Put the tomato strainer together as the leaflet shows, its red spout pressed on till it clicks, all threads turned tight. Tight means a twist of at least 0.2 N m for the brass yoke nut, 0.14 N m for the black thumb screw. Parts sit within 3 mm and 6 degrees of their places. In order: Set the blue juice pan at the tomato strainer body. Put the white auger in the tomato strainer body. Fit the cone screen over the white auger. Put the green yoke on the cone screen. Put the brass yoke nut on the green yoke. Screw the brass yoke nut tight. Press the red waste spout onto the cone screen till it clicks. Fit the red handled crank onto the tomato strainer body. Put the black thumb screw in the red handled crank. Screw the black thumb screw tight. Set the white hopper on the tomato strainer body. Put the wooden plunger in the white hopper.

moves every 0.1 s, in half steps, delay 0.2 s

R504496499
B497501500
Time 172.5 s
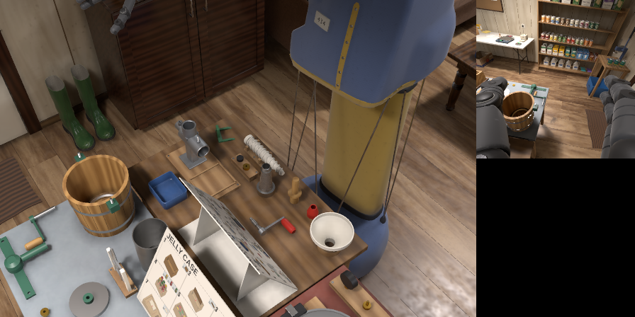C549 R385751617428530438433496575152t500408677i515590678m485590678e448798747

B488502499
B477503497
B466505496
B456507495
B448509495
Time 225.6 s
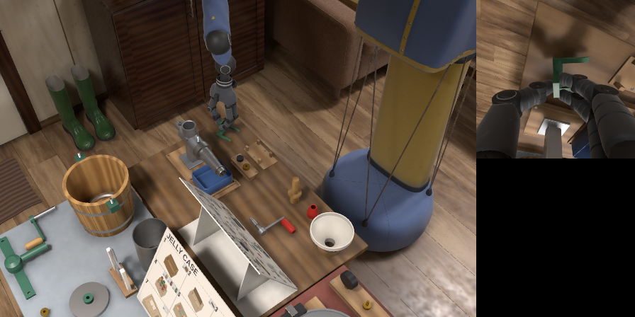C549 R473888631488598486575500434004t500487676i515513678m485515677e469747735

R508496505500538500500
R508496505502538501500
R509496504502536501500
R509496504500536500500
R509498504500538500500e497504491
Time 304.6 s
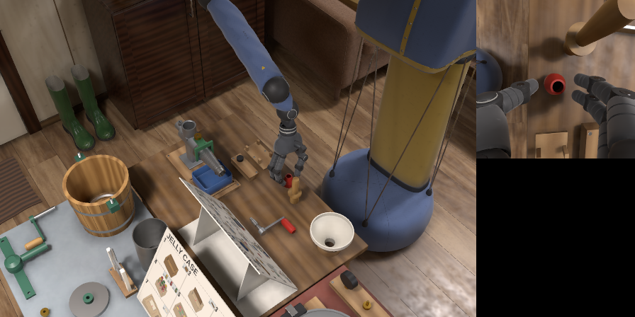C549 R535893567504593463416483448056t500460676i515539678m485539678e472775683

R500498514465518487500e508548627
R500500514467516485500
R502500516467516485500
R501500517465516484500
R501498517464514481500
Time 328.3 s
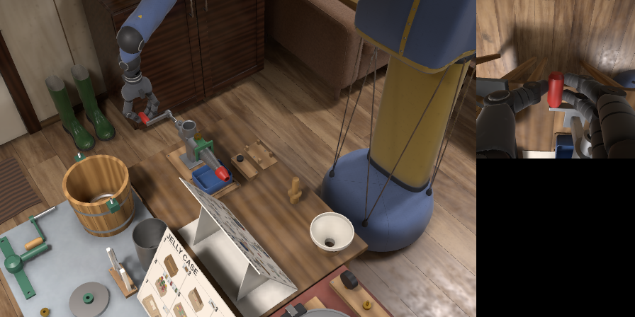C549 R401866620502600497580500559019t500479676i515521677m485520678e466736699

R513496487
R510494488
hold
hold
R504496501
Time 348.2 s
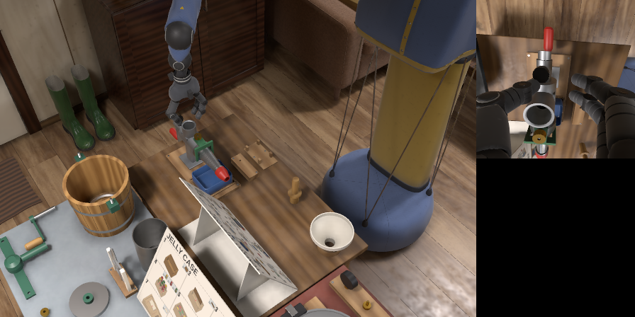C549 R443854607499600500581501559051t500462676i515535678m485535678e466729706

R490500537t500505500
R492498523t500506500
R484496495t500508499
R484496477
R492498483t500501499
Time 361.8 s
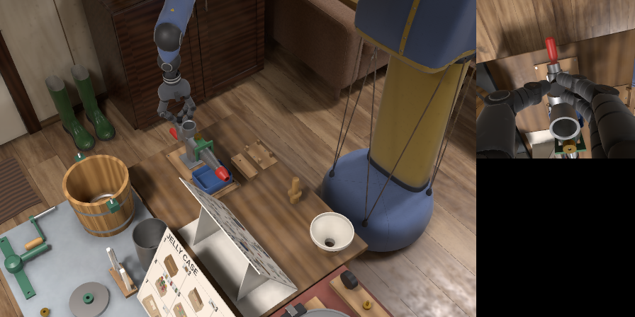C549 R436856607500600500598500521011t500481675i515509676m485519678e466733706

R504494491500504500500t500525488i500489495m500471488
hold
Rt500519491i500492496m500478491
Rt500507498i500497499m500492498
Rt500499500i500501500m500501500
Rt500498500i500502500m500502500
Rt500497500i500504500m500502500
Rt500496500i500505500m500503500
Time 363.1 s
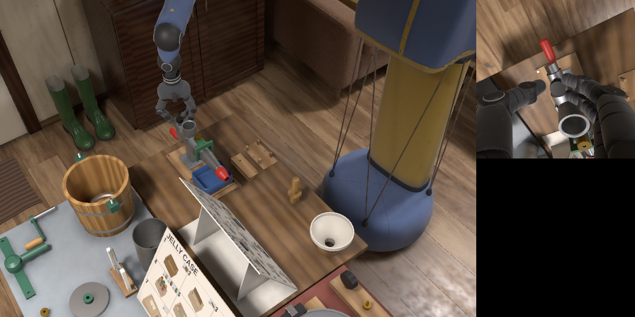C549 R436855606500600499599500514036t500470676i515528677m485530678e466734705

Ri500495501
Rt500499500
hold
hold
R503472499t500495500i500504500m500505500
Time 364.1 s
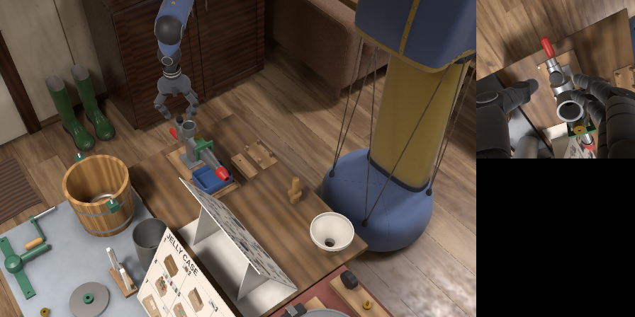C549 R439846604499600498599501513071t500452676i515546679m485545678e467725704

R583498425494506501500t500474500i500526499m500527499e501508455
R584500430494506501500t500479501i500524499m500520500e501514455
R587502433493506500500m500511501e502518453
R588504431493508500500m500507500e503516452
R590506432493508500500t500495499
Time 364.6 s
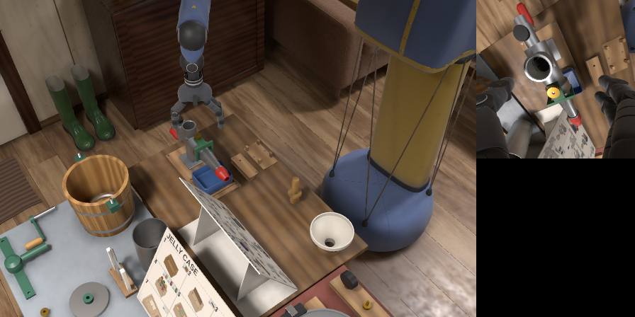C549 R460844585498600494600503507151t500414677i515588678m485586678e467725692

R589508434493508500500t500496499
R588510435493506500500
R588510435492508502500e507520449
R589510434490508501500e510518444
R590510435490508501500e512522441
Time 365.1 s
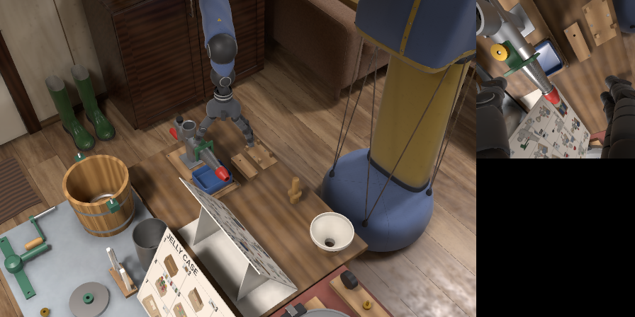C549 R483847567497599488600503499152t500407677i515591678m485591678e469730677

R589512437491508499500e514528438
R590512435491508499500e516524439
R589512434490508501500
R589514437492508502500
R589510437491508499500
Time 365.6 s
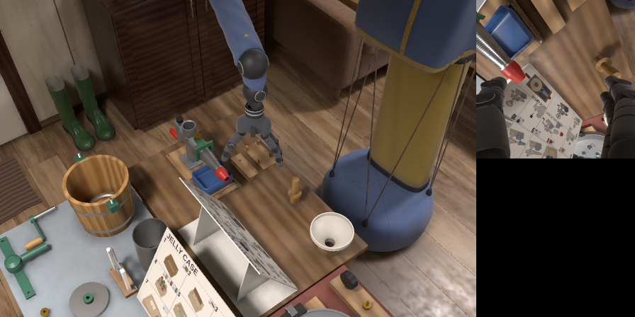C549 R507851549495598480600503491152t500407677i515591678m485591678e474735659

R591514438491506499500e527524429
R589512436493506500500
R592512436493506500500
R591516438493506500500
R591512438493506500500e543528427
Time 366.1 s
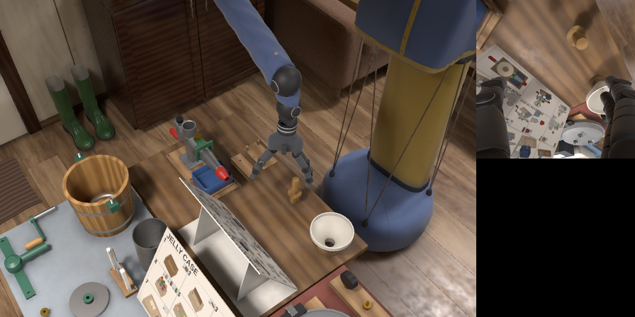C549 R531855531493596475599502483152t500407677i515591678m485591678e483741638

R590514439493506500500e548526426
R588514438493506500500e549522429
R588514438493504500500
R582510441493504500500
R565508456
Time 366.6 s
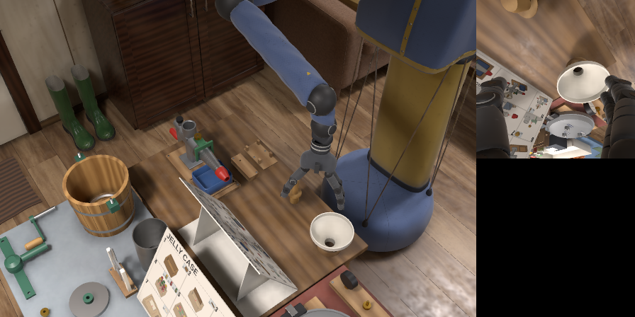C549 R555860514492595469597501478152t500407677i515591678m485591678e497747617

R544504469497502501500
R523502484497502501500
hold
hold
hold
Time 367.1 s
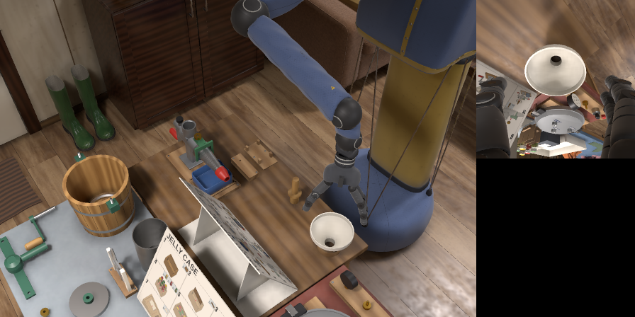C549 R567862505491594467597500475152t500407677i515591678m485591678e504751609

R501522491
R498546482e509530494
R497560479500498500500e513536492
R494556480e512536493
R495544485e510534495
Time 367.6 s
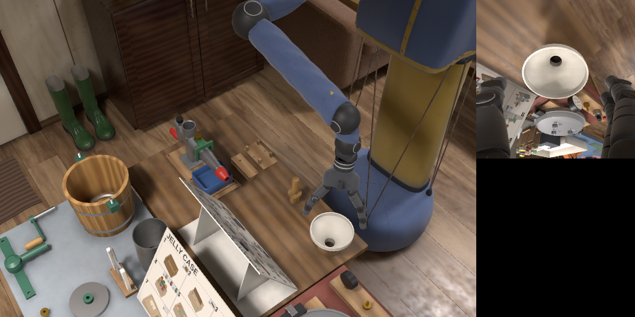C549 R566869502491594467597500475152t500407677i515591678m485591678e506755608

R499528490e506524499
R501512496e503512499
R503504499
hold
hold
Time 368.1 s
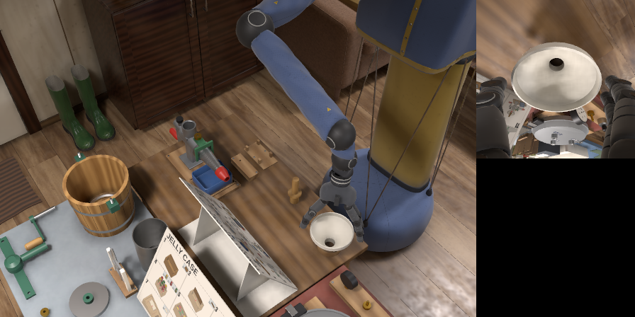C549 R565878499492594467597500476152t500407677i515591678m485591678e508760607

Rt500505500i500495500m500496500
Ri500494500m500495500
Rt500505500i500495500m500495500
Rt500504500i500495500m500496500
Rt500504500i500495500m500495500
Rt500503500i500495500m500496500
Rt500503500i500495500m500496500
Rt500503500i500495500m500496500
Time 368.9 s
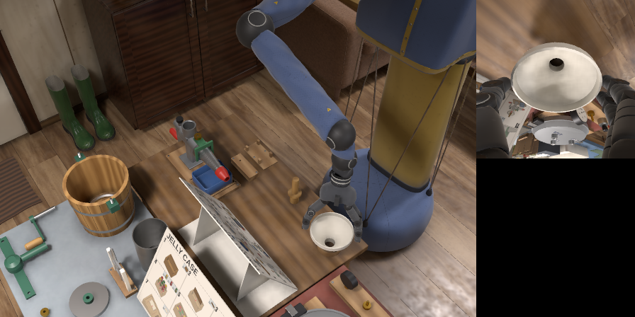C549 R565878499492594466597500476139t500418677i515578678m485579678e508760607

Rt500503500i500495500m500496500
Rt500503500i500501500m500496500
Rt500498500m500496500
Rt500502500i500497500m500499500
Rt500507502i500493501m500497501
Rt500512502i500490501m500494501
R503494499m500493501
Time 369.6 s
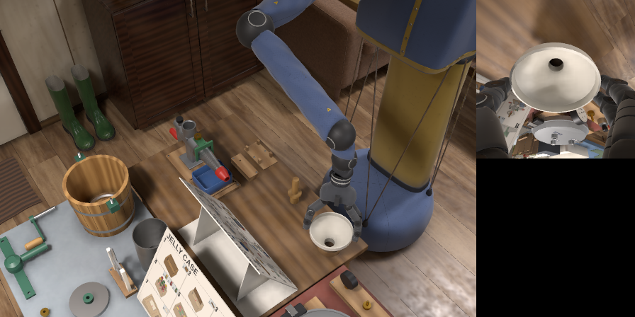C549 R565878499492594466597500476134t500419677i515576678m485576678e508760607

R503476499t500511502i500490502m500491502
R501458503
R491446511500502500500
R479444522500506500500m500492501
R455450540500510500500e460466539
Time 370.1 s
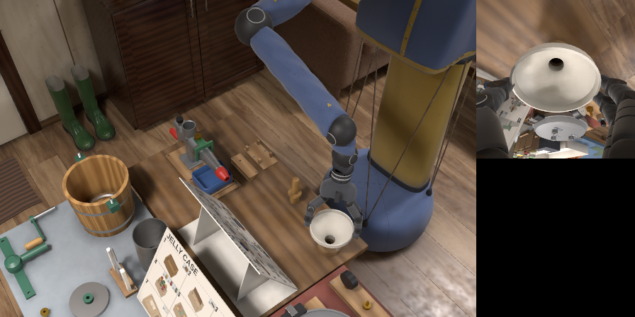C549 R564871500491594466597500475132t500421677i515575678m485575679e506756608

R435458556500512500500
R425460563500514500500
R424462565502514501500
R425462563502512501500e451474568
R426460562503512499500e451470571
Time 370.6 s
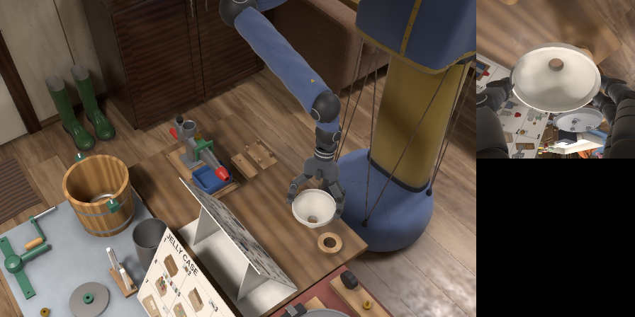C549 R547859514488593467593500465132t500421677i515575678m485575678e492748623

R428460563501512498500e452472576
R426460562500510500500e456474579
R425462563502510501500e461478577
R426460562502510501500e463476574
R428460563502510501500e467472579
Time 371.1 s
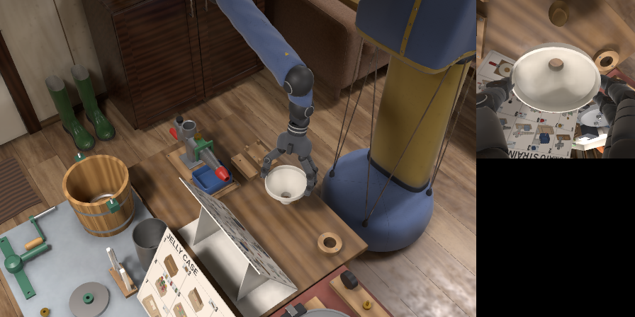C549 R526849532485594468589499455132t500421677i515575678m485575678e479740645

R427460564502512501500
R427460564500512500500
R426460562500510500500
R425460563503510499500e480476582
R426462562503510499500e484474580
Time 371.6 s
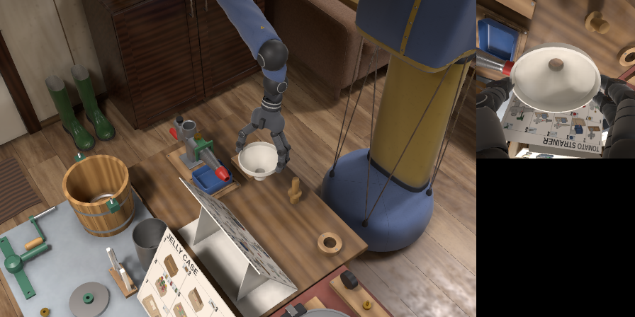C549 R504839549482593469584499446132t500421677i515575678m485575678e471734668

R426462562502510501500
R425462563502510501500
R427466564500510500500
R425466563500510500500e493488584
R422470564502510501500e496486579
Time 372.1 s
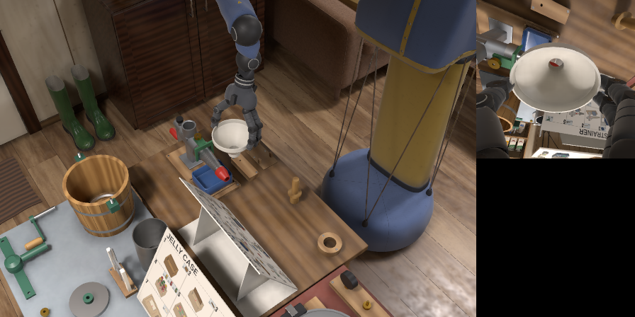C549 R483829566479594472579499439132t500421677i515575678m485575678e467728691

R423474562502508501500e498492575
R422478564500508500500e500502581
R421482566500508500500e502504578
R423492562502506501500e503508569
R428496556502504501500e504508560
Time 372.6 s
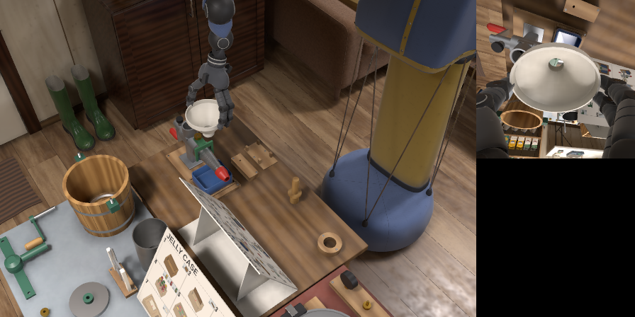C549 R461824584478594473574499433132t500421677i515575678m485575678e467726712

R445502540500504500500e504508545
R463504528
R484502513501502503500
hold
R504496501
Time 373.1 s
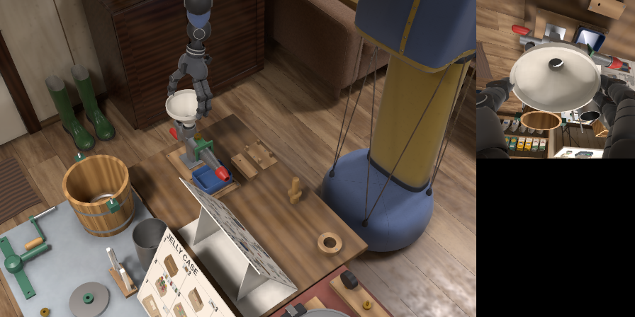C549 R447825594477594474572499431132t500421677i515575678m485575678e467727723

hold
hold
hold
R504502498
R505510496502500501500
R505514496
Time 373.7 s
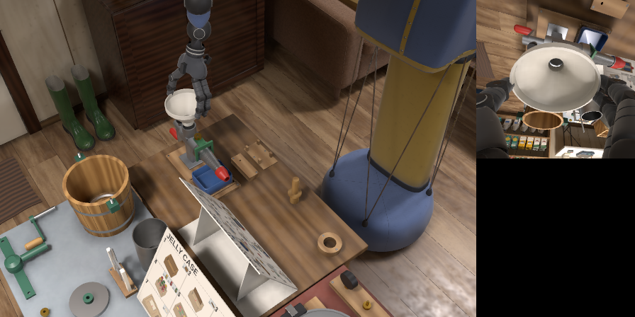C549 R447825594476594474572499431132t500421677i515575678m485575678e467727723

R504514498
R502512501
R502510501
R504512501
R506512499
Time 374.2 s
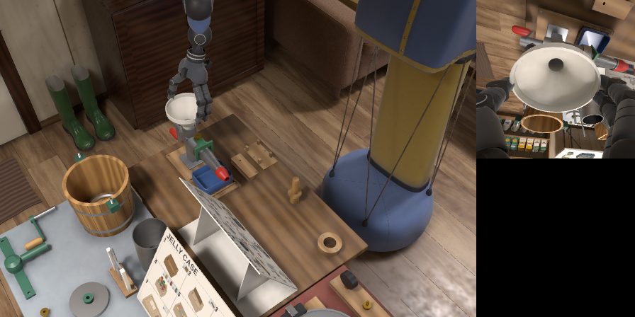C549 R447830594476594475572500431132t500421677i515575678m485575678e467730721

R503512499
R503510499
hold
hold
R503500499
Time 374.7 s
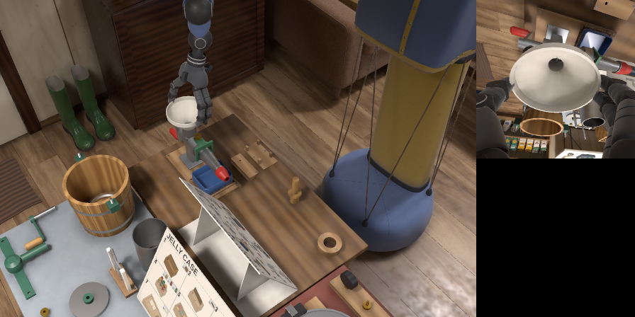C549 R447833594476594475572500431132t500420677i515575678m485575678e467731721

hold
Rt500508501i500493501m500494501
Rt500503500i500498500m500498500
Rt500499500i500501500m500501500
Rt500498500i500502500m500502500
Rt500497500i500503500m500503500
Rt500496500i500504500m500504500
Rt500491500i500511500m500510500
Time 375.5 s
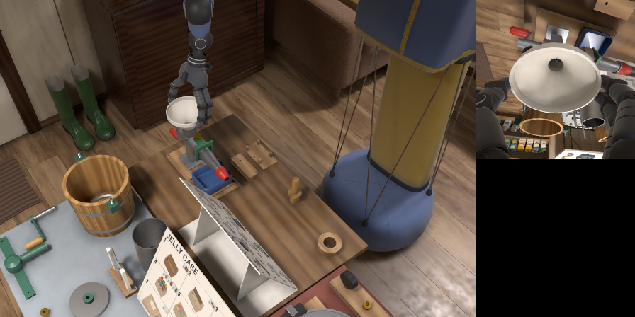C549 R447833594476594475572500431138t500418676i515578678m485578678e467732721

Rt500493500m500509500
Rt500497500m500506500
hold
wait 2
R504492501
R504472501
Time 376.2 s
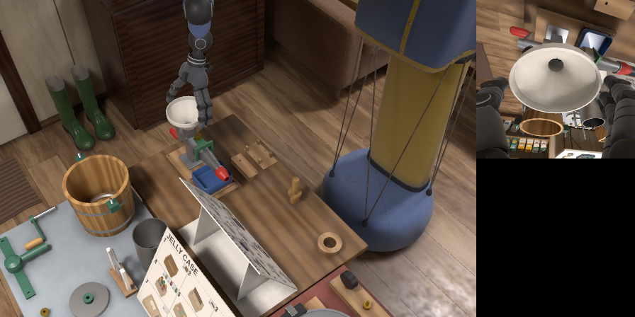C549 R447833594476594475572500431152t500410676i515589678m485589678e467732721

R503450499e502480501
R503444499e503472499
R503452499
R503472499
hold
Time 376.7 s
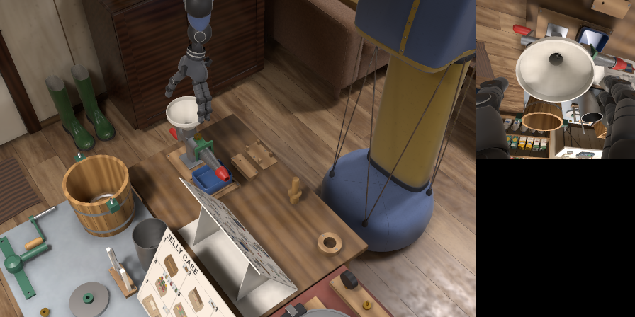C549 R447824594476594475572500431152t500410676i515589678m485589678e467726722

hold
R529498488500498500500t500505500i500495500m500496500
R560496474500496500500t500513500i500487500m500488500
R583494468499492502500t500512500i500488500m500488500
R595494464499490502500t500509500i500489500m500489500
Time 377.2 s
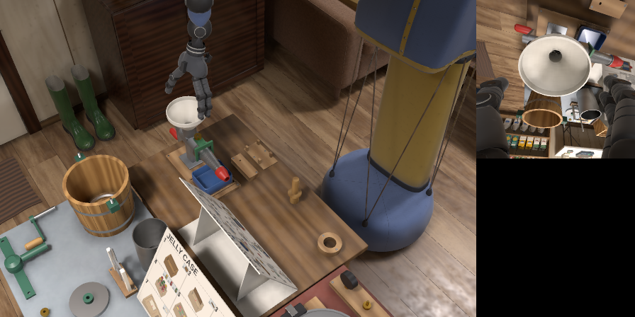C549 R451822592476594475573500431149t500413677i515585678m485585678e467726719

R599498462499490502500t500506500i500488500m500489500e496498462
R596506463498490499500t500505500i500488500m500489500e497496460
R597516461498488499500t500506500i500488500m500489500
R593524463497488501500t500507500i500488500m500489500
R592530462497488501500t500508500i500488500m500489500
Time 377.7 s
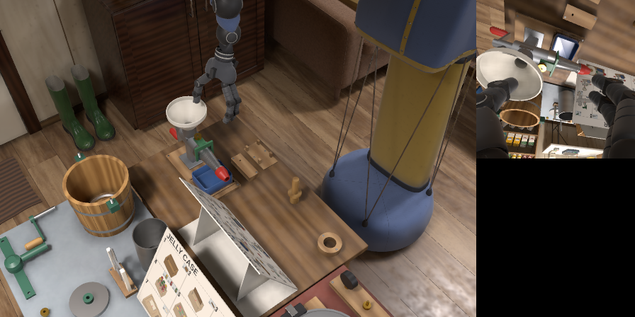C549 R475823582478593471579500438115t500428677i515565678m485566678e467725708

R587536461497490501500t500509500i500488500m500488500
R587540461497490501500t500509500i500488500m500488500e500524445
R586546463497490501500t500509500i500488500m500488500e502526442
R586546463497490501500t500509500i500488500m500488500
R584548467497490501500t500509500i500488500m500488500
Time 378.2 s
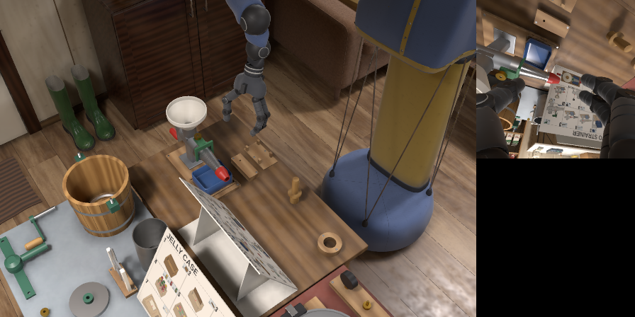C549 R499833572480592467584499446085t500440677i515547678m485548678e467731690

R584548467496490502500t500510500i500495500m500495500
R587550466496490502500t500512500i500495500m500495500e510538433
R587546466497492501500t500512500m500496500
R586544468499492502500t500507500i500499500m500499500
R583542468499492502500t500507499i500493499m500492499
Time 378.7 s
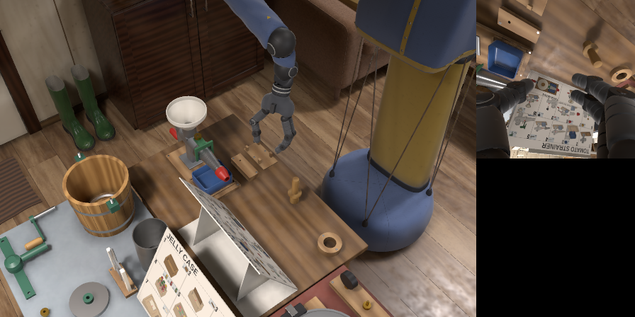C549 R522847562481591463589500454057t500456677i515534678m485536678e470740670

R577538469497494501500t500504500i500499500m500498500
R560528477497496501500t500508499i500495499m500494499e519528453
R543518485499496502500t500502500i500503500m500502500e512518467
R522506493e506510487
Re498506503
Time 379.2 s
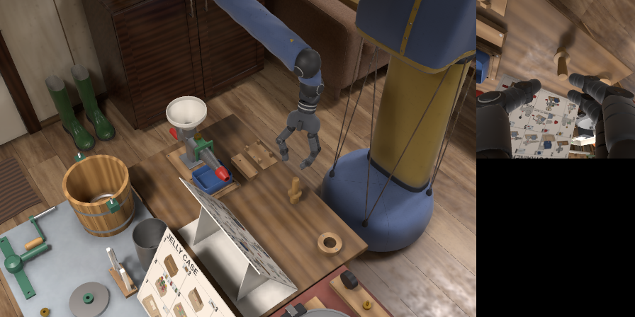C549 R541858555482590461591500459041t500467676i515530678m485530678e476748653

hold
R503498499t500499500
R504502498
R498522489
R493542478
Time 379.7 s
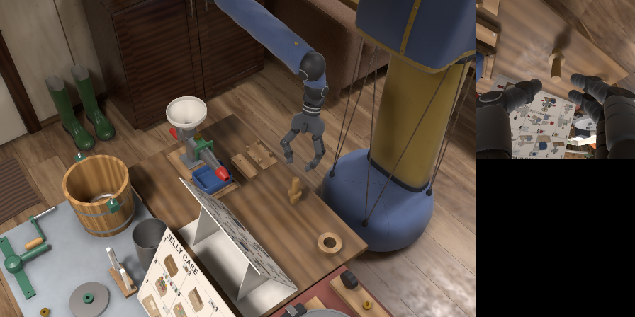C549 R542858554482590461591500460045t500466676i515533678m485533678e476749652

R489556473498502499500
R489556473e503540502
R492544480
R497528486
R502512494
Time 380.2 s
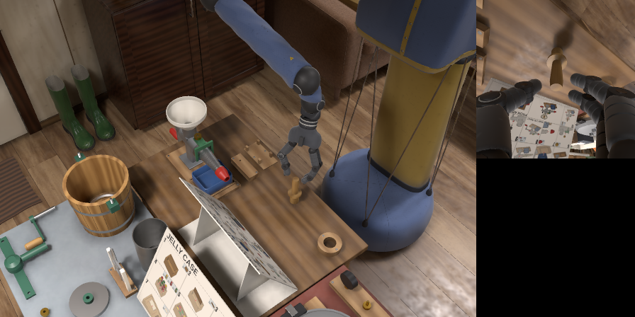C549 R539871548483590461591500459045t500465676i515533678m485533678e478758651

hold
R503498499
hold
hold
R502498501
hold
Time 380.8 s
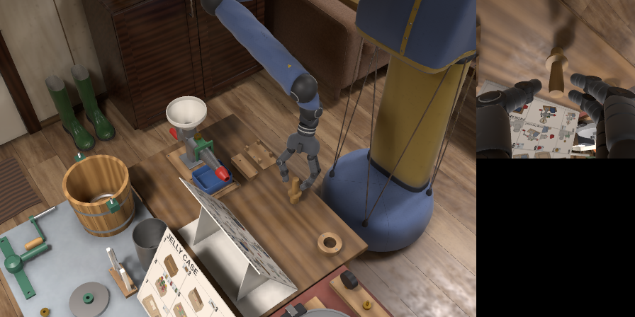C549 R539874547483590461591499459045t500465676i515533678m485533678e478760651

R502498501
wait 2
Rt500504500i500497500m500496500
Ri500496500m500495500
Rt500505500i500496500
Rt500504500i500496500m500495500
Rt500504500i500496500m500495500
